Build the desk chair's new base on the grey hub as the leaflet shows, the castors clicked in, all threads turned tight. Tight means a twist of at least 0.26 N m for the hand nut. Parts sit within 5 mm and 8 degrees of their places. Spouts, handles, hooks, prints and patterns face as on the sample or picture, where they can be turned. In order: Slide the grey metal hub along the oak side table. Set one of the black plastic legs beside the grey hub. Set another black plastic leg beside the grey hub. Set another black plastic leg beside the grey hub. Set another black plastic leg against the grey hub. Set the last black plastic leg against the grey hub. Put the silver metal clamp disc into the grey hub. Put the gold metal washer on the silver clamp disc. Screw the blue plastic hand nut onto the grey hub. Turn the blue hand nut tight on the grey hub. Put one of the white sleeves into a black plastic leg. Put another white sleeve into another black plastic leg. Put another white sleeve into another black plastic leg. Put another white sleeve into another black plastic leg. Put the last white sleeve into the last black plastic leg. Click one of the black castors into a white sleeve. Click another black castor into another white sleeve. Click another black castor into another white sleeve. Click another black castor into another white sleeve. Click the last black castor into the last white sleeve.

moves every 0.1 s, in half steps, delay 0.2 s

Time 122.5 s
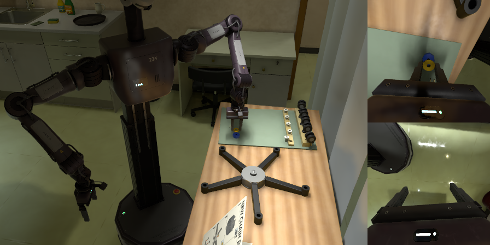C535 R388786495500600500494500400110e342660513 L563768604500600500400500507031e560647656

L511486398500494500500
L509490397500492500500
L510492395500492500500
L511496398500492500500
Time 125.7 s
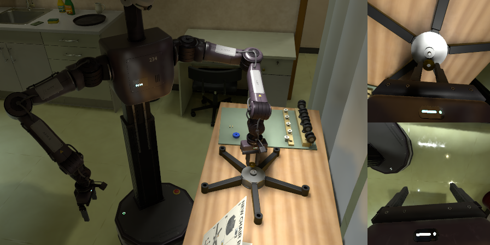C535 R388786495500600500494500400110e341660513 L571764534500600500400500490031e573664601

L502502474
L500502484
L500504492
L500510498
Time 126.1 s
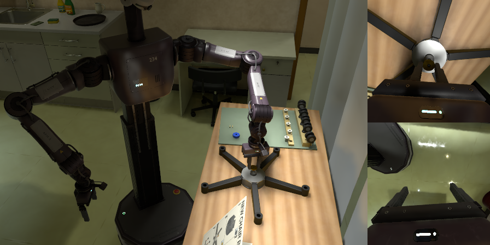C535 R388786494500600500494500400110e341660513 L571764528500600500401500489031e572665596

L500516502
L499516504
L500514502
L500508502
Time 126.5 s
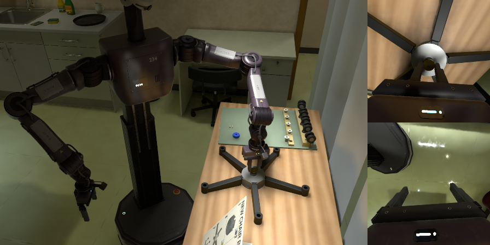C535 R388786495500600500494500400110e341660513 L571767527500600500401500489031e571666595

hold
hold
L500500502502500500515
hold
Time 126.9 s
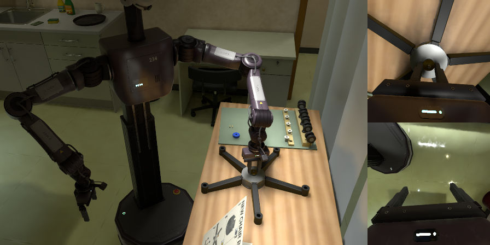C535 R388786495500600500494500400110e341660513 L571768527500600500401500489031e571667594

L500500502500500500500
hold
hold
hold
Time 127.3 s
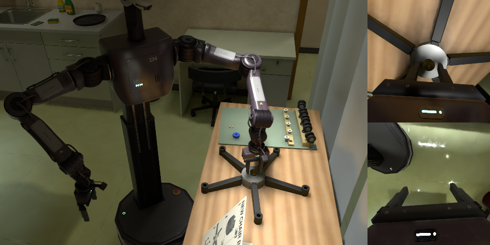C535 R388786495500600500494500400110e341660513 L571769527500600501401500489046e571667594

L498486510500498500504
L497478522500492500500
L493480552498482500500
L491486586498472500500
L488492606500468500500
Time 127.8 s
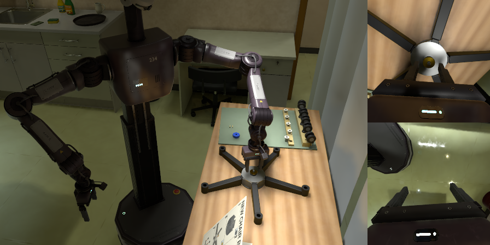C535 R388786494500600500494500400110e341660513 L571766530500600500401501485050e572665600

L487496610500466502500
L487500610500464502500
L487500608500464500500
L487502608500464500500
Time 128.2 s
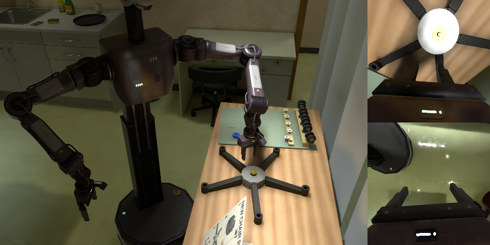C535 R388786495500600500494500400110e341660513 L569764553500600500408500461050e573661622

L487504608500464500500
L487508610500466500500
L485510610500466502500
L486512606500466502500e466464570
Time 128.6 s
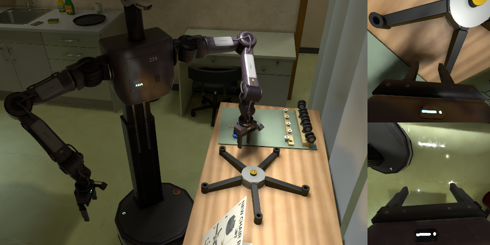C535 R388786495500600500494500400110e342660513 L566765577501600500422501437050e568654642

L487510600500468500500e462466561
L489508584500472500500e468472546
L491506568500478500500e473476534
L495504546500486500500
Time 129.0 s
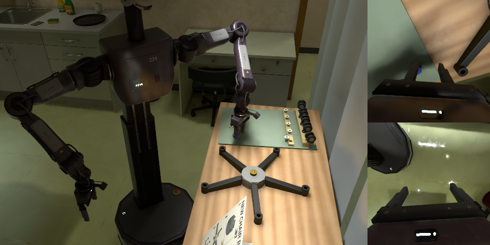C535 R388786495500600500494500400110e342660513 L564768599500600500440500420050e560646655

L497502528500492500500
L499500512500496500500
L499500506
hold
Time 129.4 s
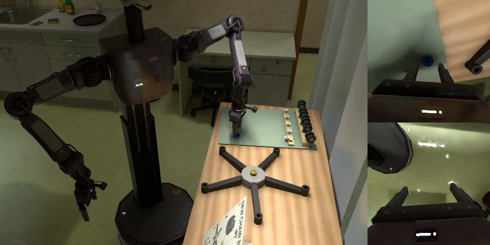C535 R388786495500600500494500400110e342660513 L563769608500600500449500414050e557643658

hold
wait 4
L498510501500502500500
L497522503500506500500
L499534504
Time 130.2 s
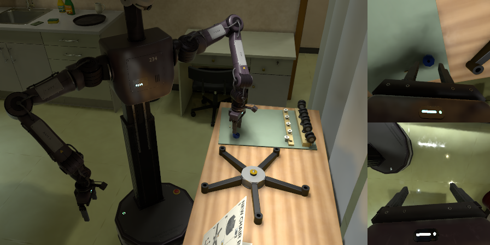C535 R388786495500600500494500400110e342660513 L563769608500600500449500414050e558644658

L500540502
L498536501
L498524501
L500512502
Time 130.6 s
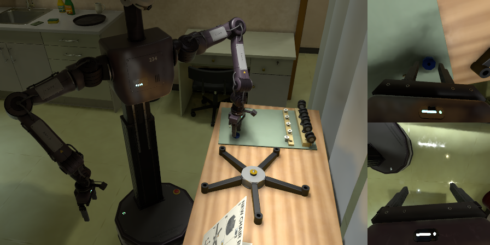C535 R388786495500600500494500400110e342660513 L563777608500600500446500416050e562647653

hold
hold
L500498502500500500460
L500498502500500500460
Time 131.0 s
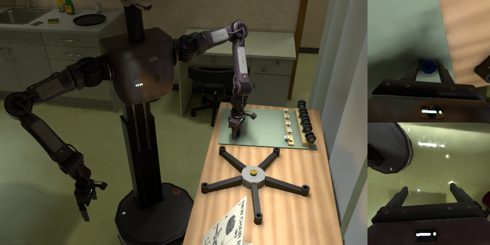C535 R388786495500600500494500400110e342660513 L563779609500600500446500416050e562648652

L500498500500500500460
hold
L498500501500500500460
hold
hold
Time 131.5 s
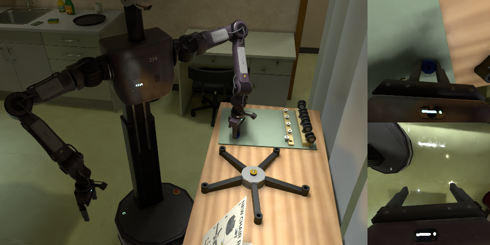C535 R388786495500600500494500400110e342660513 L563779609500600500446500416035e562648652

L500500502
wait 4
L500486498500498500500
L500472490500494500500
L499462463500482500500
L500458434500472500500
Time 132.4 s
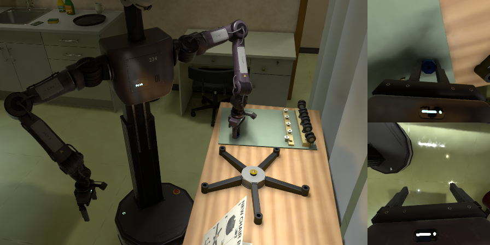C535 R388786495500600500494500400110e342660513 L563777608500600500448500415035e561647653

L503458414500468500500
L503462406500464500500
L502464402500464500500
L504466402500464500500
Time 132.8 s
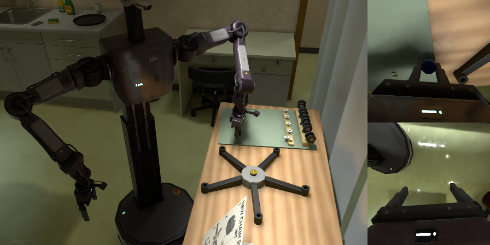C535 R388786495500600500494500400110e342660513 L564768593500600500467500406035e565651648

L504470402500464500500
L502476402500462500500
L502482400500462500500e526522414
L503488398500464500500e520518402
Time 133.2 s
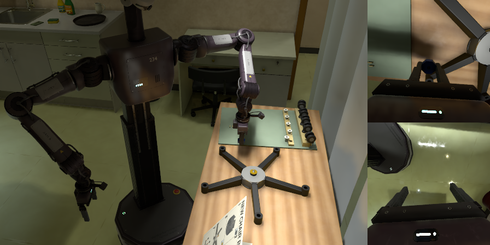C535 R388786495500600500494500400110e342660513 L564762571500600500494500400035e571657633

L505492396498464500500
L504498400498464500500
L504500402500466500500
L502502408500468500500
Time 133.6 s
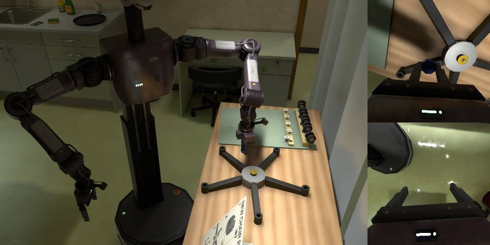C535 R388786494500600500494500400110e342660513 L565760548500600500522500402035e574661613

L503504422498472500500
L502506441498478500500
L501508463500484500500
L500506482500492500500
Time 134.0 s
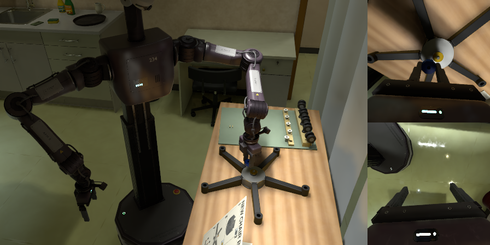C535 R388786494500600500494500400110e341660513 L566761529500600500543500410035e572665596

L500504494499496498500
hold
L500500502500500500500
hold
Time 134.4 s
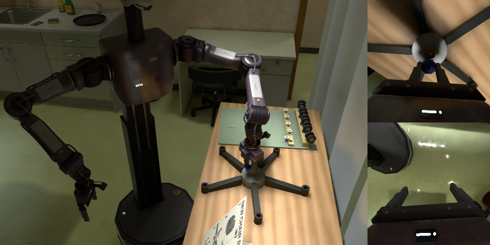C535 R388786495500600500494500400110e341660513 L566762524501600500549499413035e571666593

L500498502
hold
hold
hold
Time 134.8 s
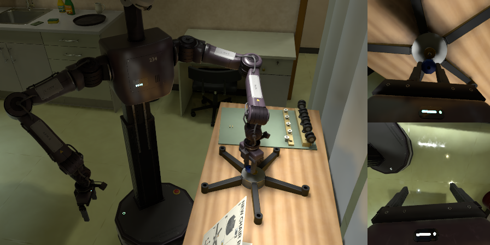C535 R388786495500600500494500400110e341660513 L566762524500600500549500413035e571666593

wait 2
L519500513
L535502523500502502500
L528504519
L514506510
L503510503
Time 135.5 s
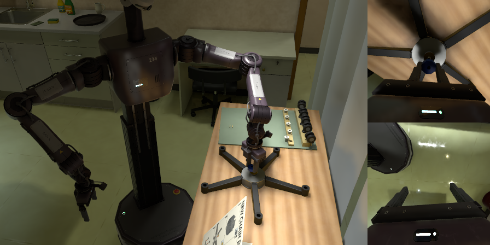C535 R388786495500600500494500400110e341660513 L570762527500600500548500412035e571666596

L500512502
L500508502
hold
hold
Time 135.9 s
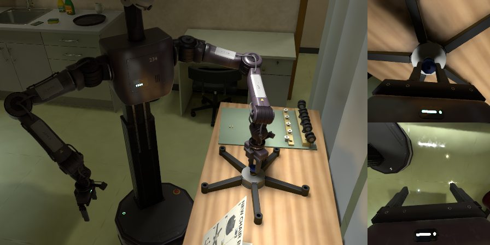C535 R388786495500600500494500400110e341660513 L571765527500600500548500412035e571667595

R513492499499502498460 L500502502500528500500
R529486493499502496460 L500502502500558500500e500488492
R551478484500502492460 L500502502500568502500
R573470479499502487500 L499502504500568500500
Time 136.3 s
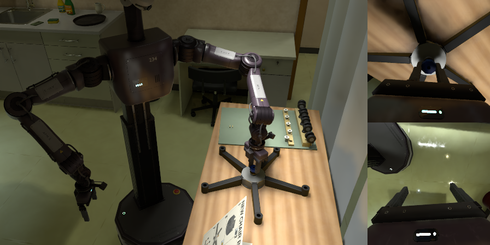C535 R390785494501600500493500400110e342660513 L571765527500600500535500406035e571666595

R588462477500502485460 L499502504500570500500
R596460479500504485471 L499502504500570500500
R599462483498504483500 L499502504500568500500
R600464488498502483500e534502469 L499502504500568500500
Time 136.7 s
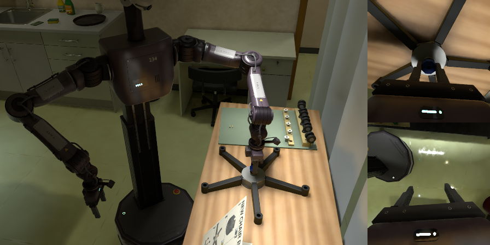C535 R406778489510599499492500400067e346660508 L571765527500600500484500401035e571664594

R601468492498502483500e539502466 L499502504500570500500
R602470497498504483500 L499502504500570500500
R602472503498504483500 L499502504500570500500e499486487
R603474509498504485500 L500502502500570500500
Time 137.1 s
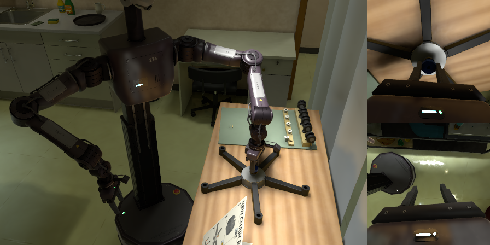C535 R429771486523597498489500401060e353661502 L571765527500600500437500422035e572662594

R601476515498504485500 L500502502500568498500
R602480519498502483500 L499502504500568498500
R601482525498502483500 L499502504500570498500
R600484529498504483500 L499502504500570498500
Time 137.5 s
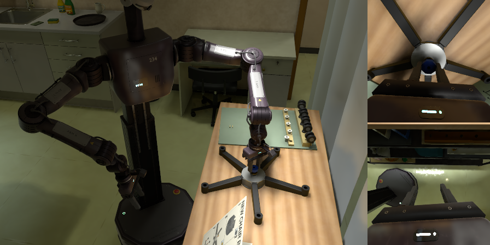C535 R452766488534594495487500401060e363664496 L571765527500600500407500464035e572659592

R599488535498504483500e561520480 L499502504500570498500
R595492540498504485500 L499502504500570498500
R594494544496504484500 L499502504500568498500
R593496550496502483500 L500502502500568498500
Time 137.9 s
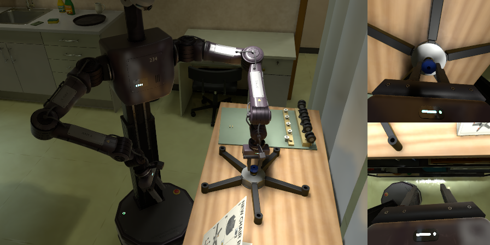C535 R474763494545589493484500401060e376669491 L571765527500600500401500516035e572657591

R590498553498502483500 L500502502500570498500
R585502554498504483500 L500502502500570498500
R579502555496504484500 L499502504500570498500e496484483
R570502550495504486500 L499502504499568498500
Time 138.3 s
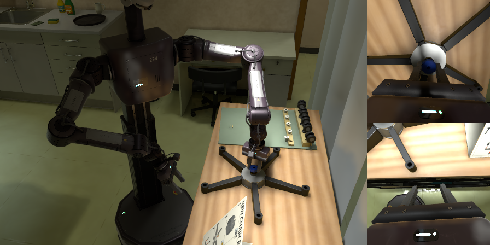C535 R495763505555583490482500402060e389677491 L572765527500600500422500563035e571655590

R552502538499502489500 L500502502499568498500
R531502524500500494500 L500502502499564498500
R512500511499500496500 L500502502499540498500
L500502502499514498500
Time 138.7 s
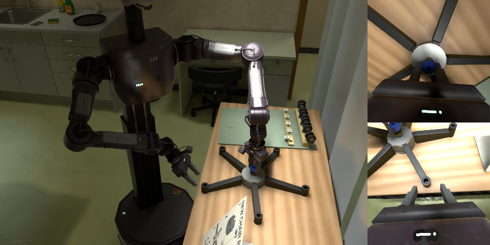C535 R509764514562577487479500402060e399683493 L572765527500600500463500593035e571651588

R498498501
hold
L498498501500500500500
hold
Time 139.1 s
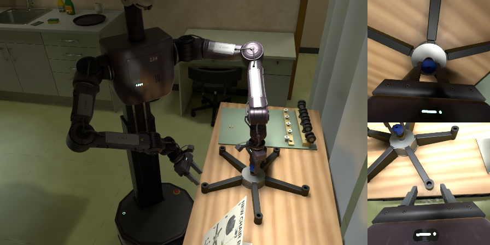C535 R510764515563577487479500402060e399684493 L572765527500600500474500597035e571651588

hold
hold
L498498501500500500512
hold
hold
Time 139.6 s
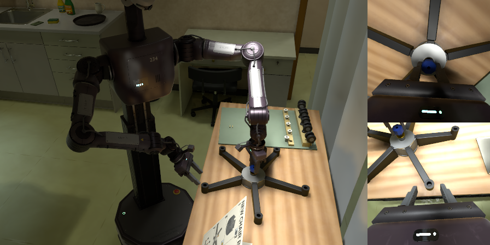C535 R510764515563577487479500402060e399683493 L572765527500600500474500597035e571651588

hold
L498498501500496500500
L498500501499464498500
L498500501499424498500
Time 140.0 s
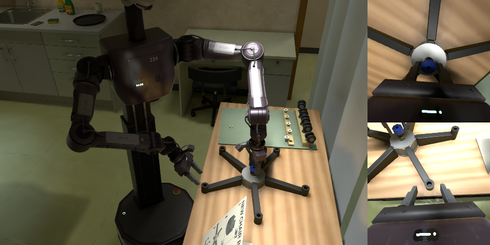C535 R510764515563577487479500402060e399683493 L572765528500600500473499596047e571651588

L498500501500402500500
L500500502500398500500
L498500501500398500500
L498498501500396500500
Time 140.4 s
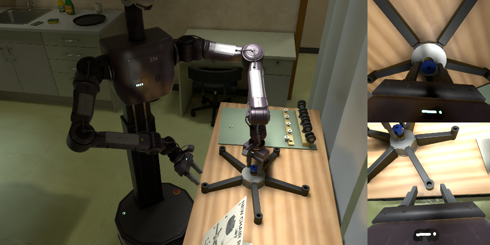C535 R510764515563577487479500402060e399683493 L572765528501600500419500559047e571655590

L498496501500396500500
L498498501500398500500e499512498
L498498501500398500500
L496498501500396500500
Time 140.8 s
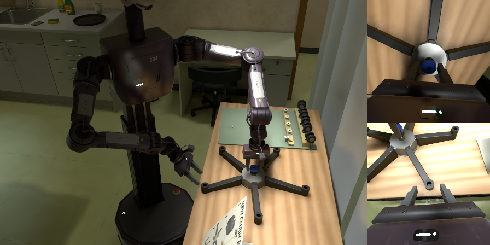C535 R510764515563577487479500402060e399684493 L572765528500600501401500485047e571659592

L498498501500396500500
L498498501500396500500
L498498501500396500500
L496498501500398500500
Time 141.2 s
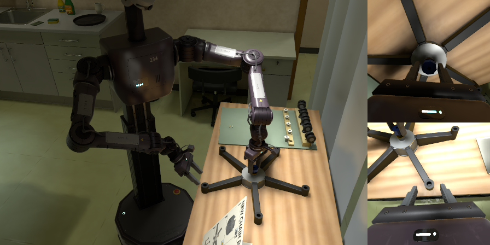C535 R510764515563577487479500402060e399684493 L572765528500600501441500419047e571662594

L498498501500398500500e497512495
L498498500500396500500
L498498500500396500500
L497498503500398500500
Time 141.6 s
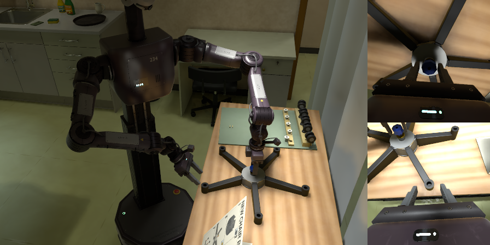C535 R510764515563577487479500402060e399683493 L572765527499600500515500401047e571665595

L498498501500396500500
L498498500500396500500
L498498501500398500500e497512495
L496498501500398500500
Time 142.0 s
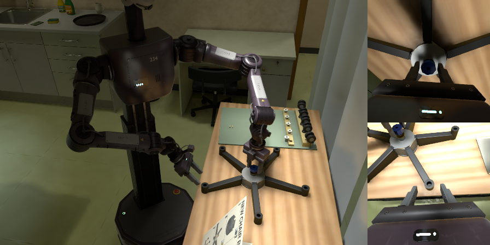C535 R510764515563577487479500402060e399683493 L572765527499600500581500441047e571669596

L498496500500396500500
L498498501500396500500
L498498501500396500500e497510497
L498498501500398500500
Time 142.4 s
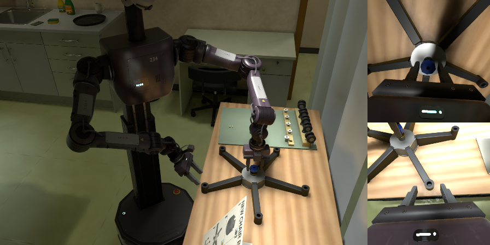C535 R510764515563577487479500402060e399683493 L572765527500600500599500515047e570671597

L498498501498398500500
L497500503500400500500
L498498501500432500500
L496498499500472500500
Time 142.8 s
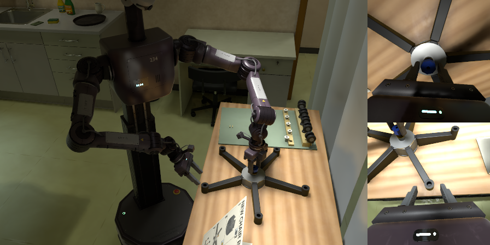C535 R510764515563577487479500402060e399684493 L572765528500600500560500580047e570674598

hold
L498498501500500500460
L498498501500502500460
L498498501500502500460
hold
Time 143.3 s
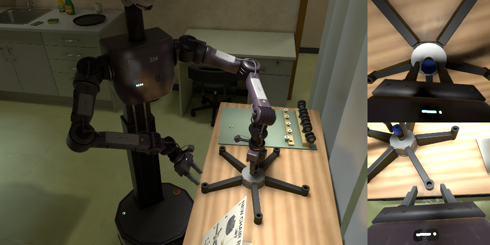C535 R510764515563577487479500402060e399684493 L572765527500600500550500587047e569674598

L498496501500500500460
L498496501500500500490
L498496501499500498490
L498496501499500498490
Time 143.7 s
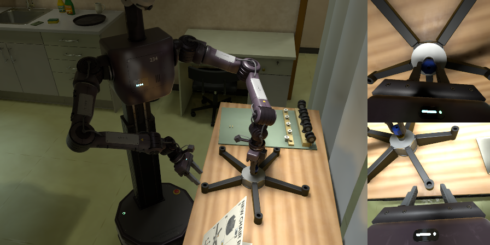C535 R510764515563577487479500402060e399684493 L572765527500600500550500586035e570674598

L498498501500500500500
hold
hold
hold
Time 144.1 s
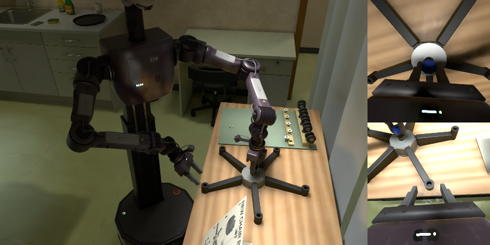C535 R510764515563577487479500402060e399684493 L572765527500600500550500586035e570674598

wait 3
L496496501
hold
hold
R502506500 L496496501500542500500
R507516498 L496496501500586500500e502486490
R513524499 L498496501500602498500
R516528496 L498496501500604498500
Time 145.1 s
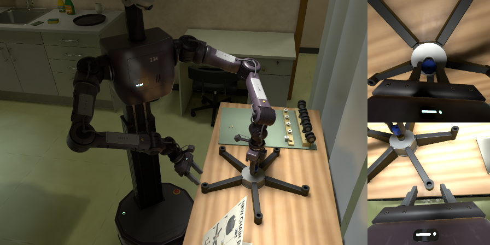C535 R511765514563577487479500402060e400684493 L571766527500600500568500573035e570673598

R516530496 L498496501500604500500
R515526498 L498496501500604500500
R511518499 L498496501499604498500e503484488
R506512500 L498496501499604498500
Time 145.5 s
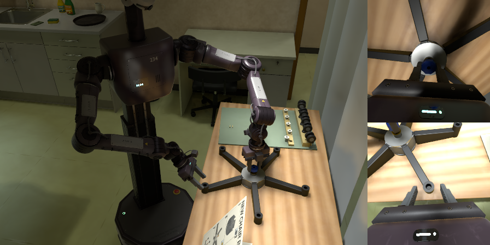C535 R514771513563577487479500402060e405687495 L571766527499600500600501504035e570671597

L498496501500602498500
R498500501500500500470 L498496501500604498500
L498496501498604500500
R498498500 L500496500500604500500
